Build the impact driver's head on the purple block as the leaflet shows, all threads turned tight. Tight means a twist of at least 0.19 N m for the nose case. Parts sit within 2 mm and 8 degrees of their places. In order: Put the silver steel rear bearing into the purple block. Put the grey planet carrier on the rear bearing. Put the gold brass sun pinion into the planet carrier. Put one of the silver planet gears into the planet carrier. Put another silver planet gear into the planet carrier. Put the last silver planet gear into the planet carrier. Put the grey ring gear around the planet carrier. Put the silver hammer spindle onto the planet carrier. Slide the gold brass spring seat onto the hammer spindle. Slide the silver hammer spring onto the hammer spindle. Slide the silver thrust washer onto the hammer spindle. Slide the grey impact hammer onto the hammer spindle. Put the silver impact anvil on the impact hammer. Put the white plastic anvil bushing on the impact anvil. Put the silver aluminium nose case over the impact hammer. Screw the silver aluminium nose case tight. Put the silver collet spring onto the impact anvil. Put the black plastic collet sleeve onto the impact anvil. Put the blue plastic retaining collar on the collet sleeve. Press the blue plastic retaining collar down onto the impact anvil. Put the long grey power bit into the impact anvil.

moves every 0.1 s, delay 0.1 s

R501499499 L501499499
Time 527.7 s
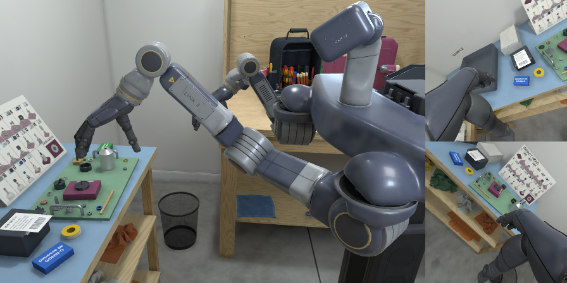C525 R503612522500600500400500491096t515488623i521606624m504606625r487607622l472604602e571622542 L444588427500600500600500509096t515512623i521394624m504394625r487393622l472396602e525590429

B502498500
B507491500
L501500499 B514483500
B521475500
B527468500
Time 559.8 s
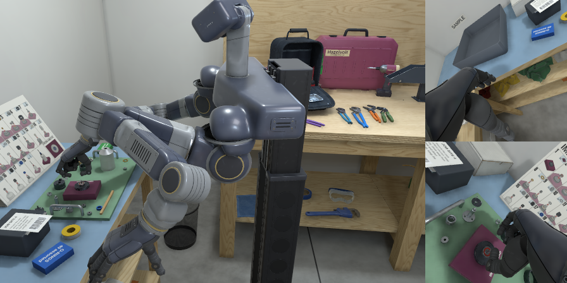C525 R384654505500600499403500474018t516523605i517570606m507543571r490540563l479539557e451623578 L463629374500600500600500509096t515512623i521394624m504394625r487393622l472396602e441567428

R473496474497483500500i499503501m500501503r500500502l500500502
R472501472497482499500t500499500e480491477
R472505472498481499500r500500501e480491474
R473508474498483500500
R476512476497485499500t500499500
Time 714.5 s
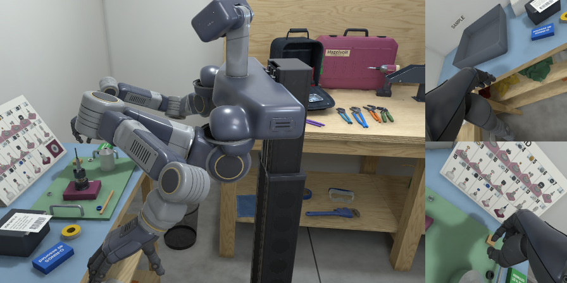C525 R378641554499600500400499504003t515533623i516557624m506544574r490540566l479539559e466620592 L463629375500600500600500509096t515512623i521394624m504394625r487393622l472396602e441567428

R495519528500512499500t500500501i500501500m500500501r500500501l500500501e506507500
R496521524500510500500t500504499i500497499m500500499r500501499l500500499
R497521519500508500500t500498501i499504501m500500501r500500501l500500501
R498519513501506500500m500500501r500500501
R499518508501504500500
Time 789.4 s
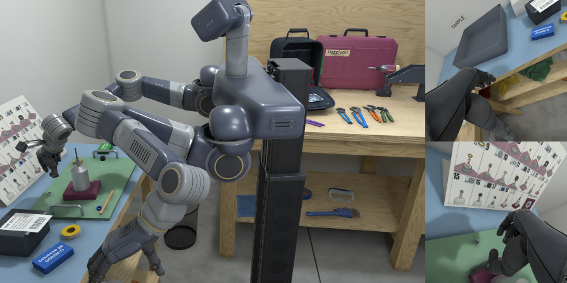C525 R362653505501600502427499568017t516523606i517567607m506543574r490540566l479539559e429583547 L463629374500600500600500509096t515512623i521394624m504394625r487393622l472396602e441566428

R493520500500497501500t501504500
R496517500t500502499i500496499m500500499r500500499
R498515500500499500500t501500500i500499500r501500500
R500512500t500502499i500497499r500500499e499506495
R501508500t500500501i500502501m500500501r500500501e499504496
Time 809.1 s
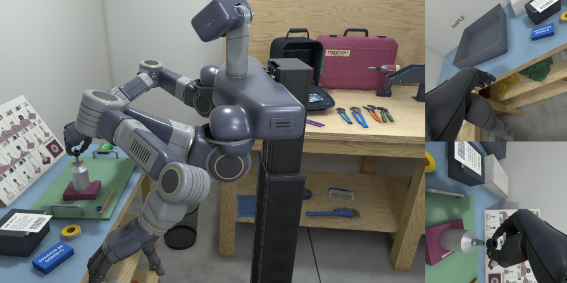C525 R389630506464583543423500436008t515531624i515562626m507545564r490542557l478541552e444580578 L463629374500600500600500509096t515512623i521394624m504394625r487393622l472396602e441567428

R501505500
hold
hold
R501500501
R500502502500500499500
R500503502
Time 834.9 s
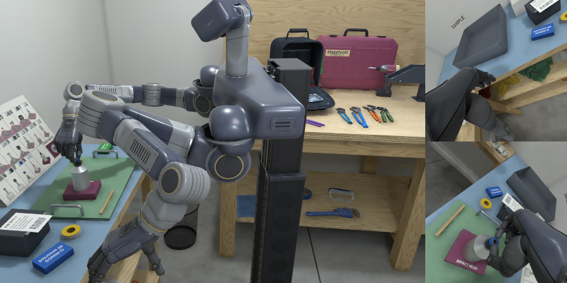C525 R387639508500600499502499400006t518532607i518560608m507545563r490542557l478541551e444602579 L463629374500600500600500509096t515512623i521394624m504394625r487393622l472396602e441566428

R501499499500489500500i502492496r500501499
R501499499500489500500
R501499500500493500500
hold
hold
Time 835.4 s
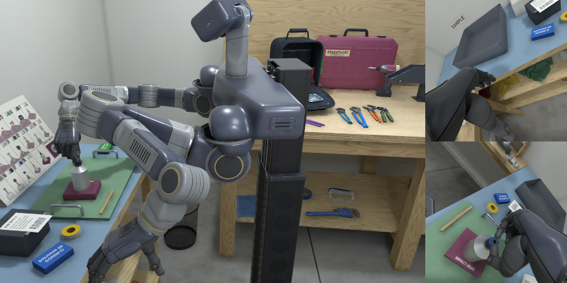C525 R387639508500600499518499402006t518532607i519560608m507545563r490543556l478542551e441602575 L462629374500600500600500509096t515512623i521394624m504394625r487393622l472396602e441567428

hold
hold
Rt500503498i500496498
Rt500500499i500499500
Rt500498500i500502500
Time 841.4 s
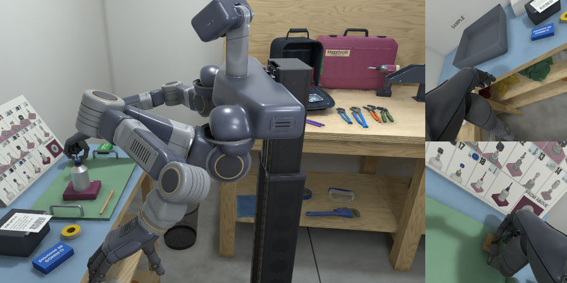C525 R363668563498599490401499511005t518533607i518561608m506544574r490540566l479539560e463605595 L463629375500600500600500509096t515512623i521394624m504394625r487393622l472396602e441567428

Ri501495500
Ri501495500
Rt500498499i500499499
R501500499t500500498i500498498l500500499
Rt500503497i500497497m501500497r500500497l500500498
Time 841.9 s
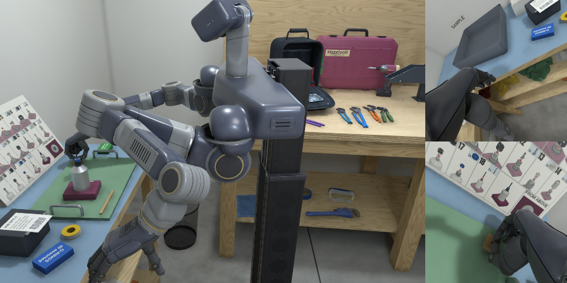C525 R363668563498599490401499511000t517536607i519555609m506544574r490540566l479539560e463605595 L463629375500600500600500509096t515512623i521394624m504394625r487393622l472396602e441567428

Rt501505497i501495497l501500497
Rm500500497r500500497
Rt501505498i501495498m500500497r500500497l501501498
Rm500500497r500500497l500500498
R502496499m500500497l500500498
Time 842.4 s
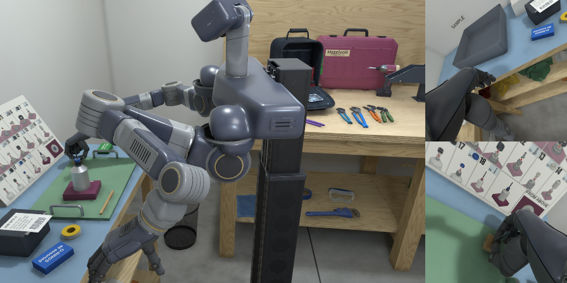C525 R363668563498599490401499511000t518536605i519554607m506544571r490540562l479540556e463605595 L463629375500600500600500509096t515512623i521394624m504394625r487393622l472396602e441567428

R502492499m500500497r500500497l500500498
R501487499m500500497l500501498
R501480499
R503474496500499500500t501505498i501494497m500500497r500501498l500501498e500486502
R505469491500497500500e499482502
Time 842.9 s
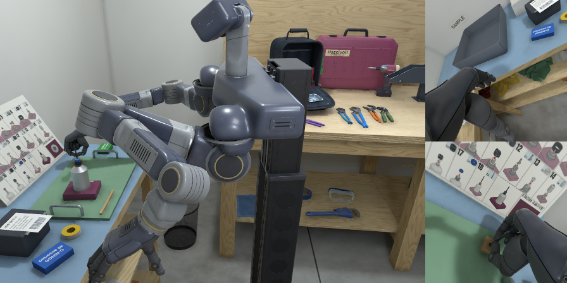C525 R363663563498599490401499511000t518537605i519554607m507544566r490540559l479541553e463603596 L462629375500600500600500509096t515512623i521394624m504394625r487393622l472396602e441567428

R508466484500495501500e500483502
R511465475500492501500m500501498r499501499l500501499e502485502
R513466469500491501500e500484501
R515469466500490501500e499487500
R516472464500488501500r500501499e497489498
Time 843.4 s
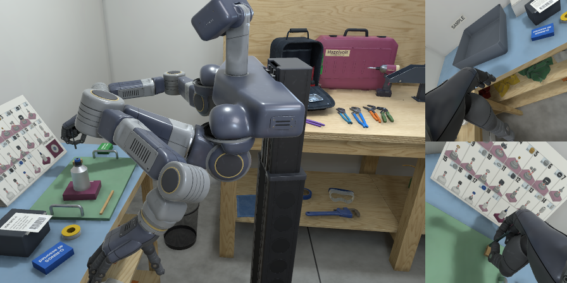C525 R368645553498599490400498500000t518536606i519553608m507545563r490542557l478542551e464593597 L463629375500600500600500509096t515512623i521394624m504394625r487393622l472396602e441566428

R516475463500488502500e497489498
R517478461499488502500e494492496
R517479460499487501500e494492496
R517482460500487501500
R517484459499487501500
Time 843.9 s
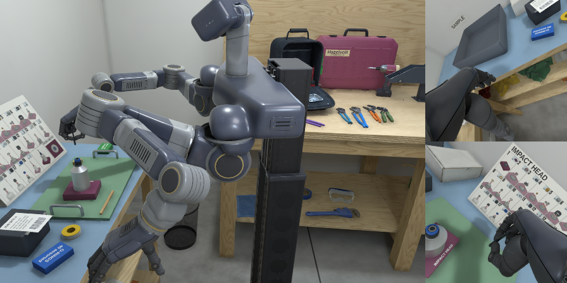C525 R377632532497599489403495477000t518536606i519553608m507545562r490542556l478542551e463587596 L463629375500600500600500509096t515512623i521394624m504394625r487393622l472396602e441567428

R517486461499488502500
R516490465499489502500e490497493
R513494470499491501500e490498493
R511500476499492500500e491502494
R508504484499495500500
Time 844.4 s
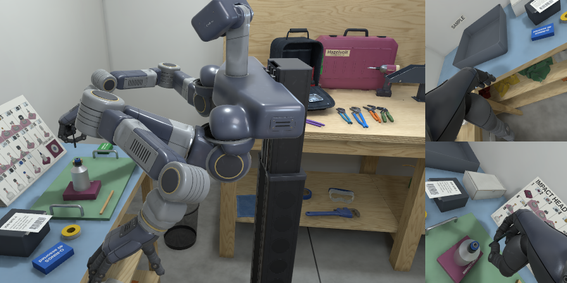C525 R385625512497599487410492457000t518536606i519553608m507545562r490542556l478542551e458586593 L463629374500600500600500509096t515512623i521394624m504394625r487393622l472396602e441566428

R504507493500498500500
R502506498
R501503500
hold
hold
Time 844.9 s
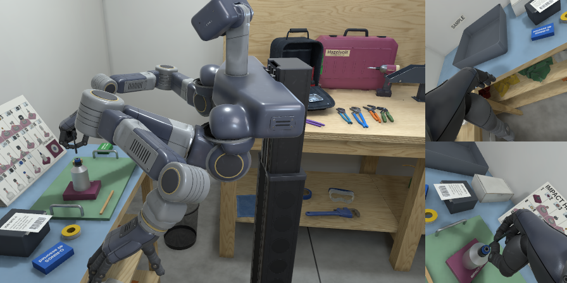C525 R387628508498599487413492452000t518536606i519553608m507545562r490542556l478542551e456587592 L463629374500600500600500509096t515512623i521394624m504394625r487393622l472396602e441566428

R501499500
hold
hold
R501499501
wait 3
R501502500
R501505500500500501500
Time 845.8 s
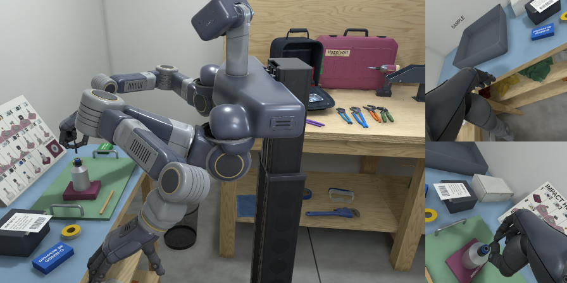C525 R387628508498599487412492452000t518536606i519553608m507545562r490542556l478542551e456587592 L463629374500600500600500509096t515512623i521394624m504394625r487393622l472396602e441566428

R501506500
R501505500
R501505500499500500500
R501505500
R501504500
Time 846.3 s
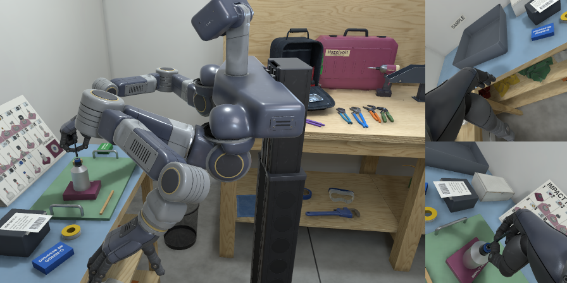C525 R387632508497599486413491452000t518536606i519553608m507545562r490542556l478542551e457590592 L463629374500600500600500509096t515512623i521394624m504394625r487393622l472396602e441566428

R501503500
R501502500
R501501500
R501501500
R501501500
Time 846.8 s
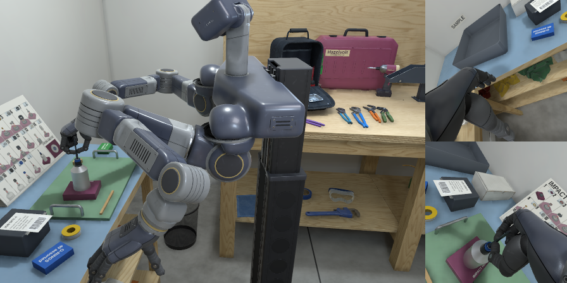C525 R387633508497599486413491452000t518536606i519553608m507545562r490542556l478542551e457591592 L463629374500600500600500509096t515512623i521394624m504394625r487393622l472396602e441566428

R501502500
R501502500
hold
hold
hold
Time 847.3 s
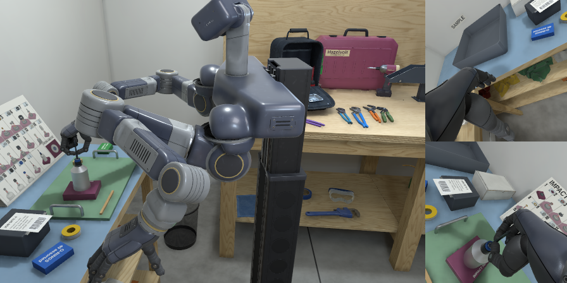C525 R387634508497599486413491452000t518536606i519553608m507545562r490542556l478542551e457592592 L463629374500600500600500509096t515512623i521394624m504394625r487393622l472396602e441566428

R501501500
R501504500e499500500
R501506500e499500500
R501505499
R501504499
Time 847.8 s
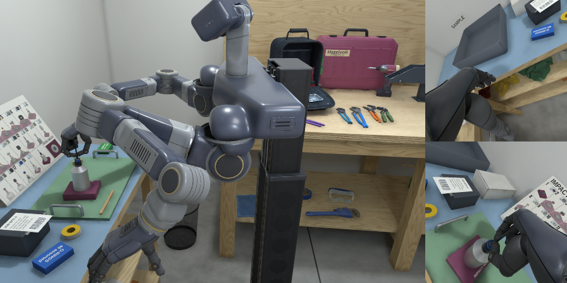C525 R387636508497599486413491452000t518536606i519553608m507545562r490542556l478542551e457592592 L463629374500600500600500509096t515512623i521394624m504394625r487393622l472396602e441566428

R502503500
hold
hold
hold
Rt500503499i500497498
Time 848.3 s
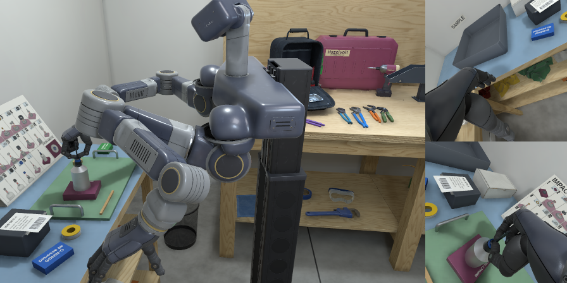C525 R387638508497599486413491452000t518536606i519553608m507545562r490542556l478542551e457593593 L463629374500600500600500509096t515512623i521394624m504394625r487393622l472396602e441566428

Rt500500499i500499500
Rt500498500i500502500
Rt500497500i500503500
Rt500496501i500504499
Rt500493501i499510500m500499503r500499502l500499501
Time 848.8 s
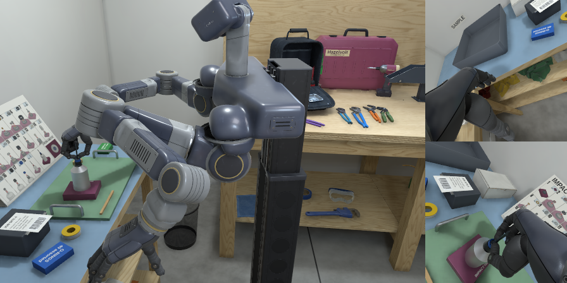C525 R387638508497599486413491452001t518534606i519556608m507545562r490542556l478542551e457593593 L463629374500600500600500509096t515512623i521394624m504394625r487393622l472396602e441566428

Rt499486502i498517500m500499506r500497503l501498505
Rt497482506i496523505r500499506l500499503
Rt496481512i497519510m500500506r500499504l501498505
Rt497488509i498512509m500500506r500500503l500499504
Rt498494505i500506506m500500505r500500502
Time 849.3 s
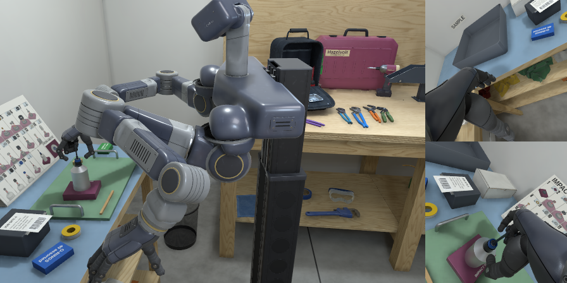C525 R387638508497599486413491452036t515512615i515582615m507544569r490540562l478540556e457593593 L463629374500600500600500509096t515512623i521394624m504394625r487393622l472396602e441566428

Rt499498501i500502502r500500502
R501497500t500499500m500500502r500500502l501500501
R501492499t501499500r500500502l501500501
R501486499r500500502
R501480500
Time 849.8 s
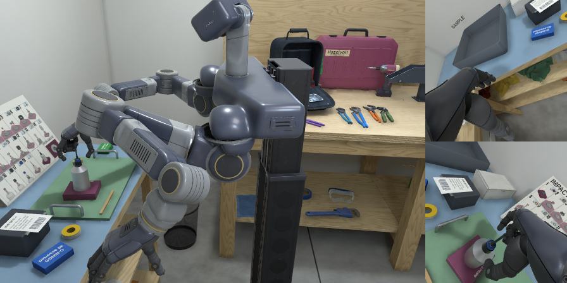C525 R387635508497599486413491452041t514508618i515585619m507544574r490540565l479539559e457592592 L463629374500600500600500509096t515512623i521394624m504394625r487393622l472396602e441566428

R502473500r500500501
R504468500e500480498
R510465501502499500500
R521464503504500500500e505483501
R530469504505500499500e506491503
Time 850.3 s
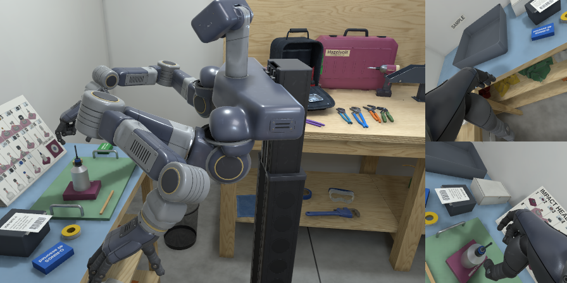C525 R390619509497599488413492452042t515508618i515585619m507544574r490540566l479539559e458583592 L462629374500600500600500509096t515512623i521394624m504394625r487393622l472396602e441567428

R534480505506500498500e505500504
R532490506506500498500e504505504
R528496505505500499500
R522501503504500499500
R515504502503500499500
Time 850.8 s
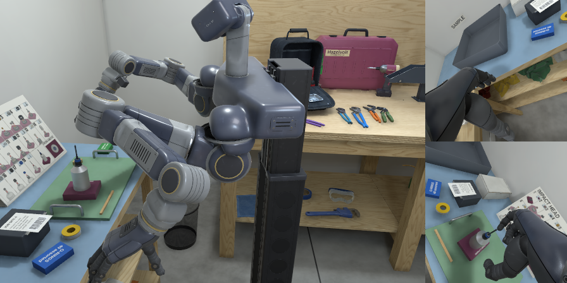C525 R406611512499600498412498452042t515508618i515585619m507544574r490540566l479539559e461582595 L463629374500600500600500509096t515512623i521394624m504394625r487393622l472396602e441566428

R508504501
hold
hold
R501499500
hold
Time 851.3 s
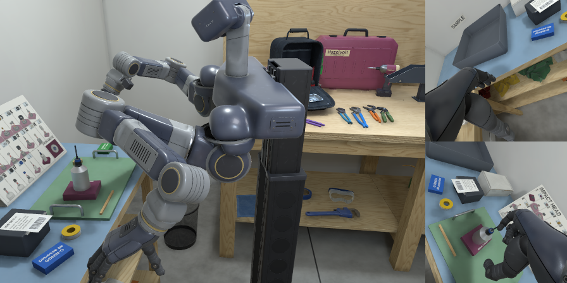C525 R409613513500600500412500452042t515508618i515585619m507544574r490540566l479539559e463581596 L463629374500600500600500509096t515512623i521394624m504394625r487393622l472396602e441566428

hold
hold
hold
hold
hold
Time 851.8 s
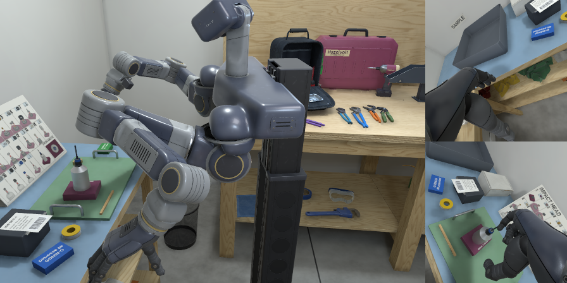C525 R409613513500600500412500452042t515508618i515585619m507544574r490540566l479539559e463581596 L463629374500600500600500509096t515512623i521394624m504394625r487393622l472396602e441566428

hold
hold
hold
hold
hold
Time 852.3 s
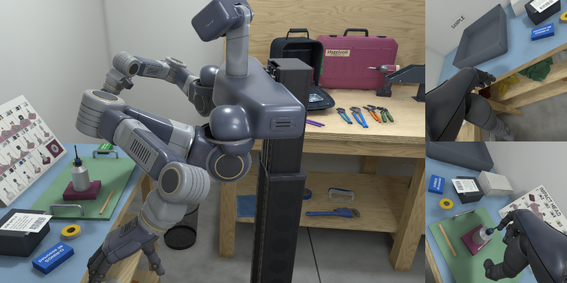C525 R409613513500600500412500452042t515508618i515585619m507544574r490540566l479539559e463581596 L463629374500600500600500509096t515512623i521394624m504394625r487393622l472396602e441566428

done
